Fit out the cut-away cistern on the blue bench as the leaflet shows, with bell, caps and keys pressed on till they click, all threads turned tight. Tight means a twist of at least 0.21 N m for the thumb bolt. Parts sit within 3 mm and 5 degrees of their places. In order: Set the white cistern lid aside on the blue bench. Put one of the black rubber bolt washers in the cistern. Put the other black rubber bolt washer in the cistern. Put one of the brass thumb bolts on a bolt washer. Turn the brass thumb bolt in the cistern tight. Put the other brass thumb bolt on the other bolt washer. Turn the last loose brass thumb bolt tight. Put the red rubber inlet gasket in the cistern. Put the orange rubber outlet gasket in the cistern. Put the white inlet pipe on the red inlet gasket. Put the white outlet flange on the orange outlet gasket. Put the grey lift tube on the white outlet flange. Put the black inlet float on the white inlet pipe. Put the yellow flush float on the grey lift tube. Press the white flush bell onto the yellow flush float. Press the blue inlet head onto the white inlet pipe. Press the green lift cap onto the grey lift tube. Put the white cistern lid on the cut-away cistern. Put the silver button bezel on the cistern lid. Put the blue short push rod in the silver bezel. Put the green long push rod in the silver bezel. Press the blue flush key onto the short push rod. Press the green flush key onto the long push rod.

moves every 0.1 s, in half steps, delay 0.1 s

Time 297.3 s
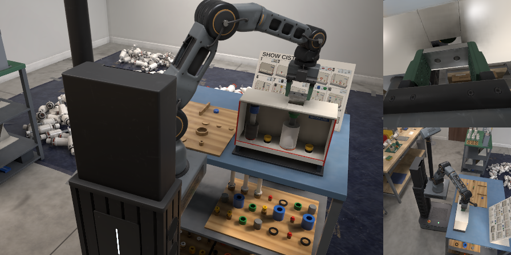C528 R597610516499600500592501462059e520542484

hold
R500502500494500505500
R498506499489500509500
R498508499485498514500
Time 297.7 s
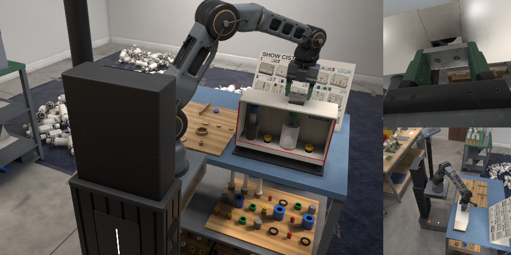C528 R597610516497600498592502462059e521542484

R496510499485498516500
R496512499488500513500
R500512500493500508500
R504508501
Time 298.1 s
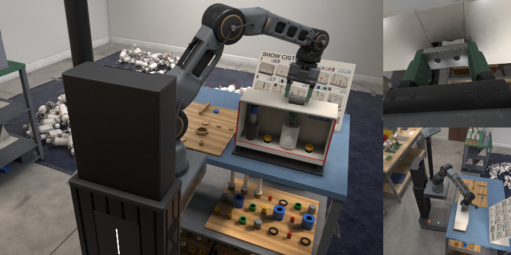C528 R596612516487599488592507462059e526546487

R506504502500500500500
R504504501503500497500
R502502501506500493500
R500504500512500487500
